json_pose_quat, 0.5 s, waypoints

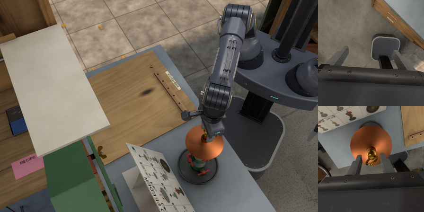R 602 -91 318, 0 0 -100, -68 -73 0, 44. L 424 282 301, 0 0 -100, 0 -100 0, 110. Base. Camera 1114 30 1306, -45 -27 -85, -53 85 0
{"right": {"position": [0.602, -0.091, 0.318], "rotation": [0.001, 0.931, -0.366, 0.001], "gripper": 0.044}, "left": {"position": [0.424, 0.282, 0.301], "rotation": [0.000, 1.000, 0.000, -0.001], "gripper": 0.110}, "base": [0.000, 0.000, 0.000]}

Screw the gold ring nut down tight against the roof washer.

{"right": {"rotation": [0.000, 0.973, 0.230, 0.000], "gripper": 0.004}}
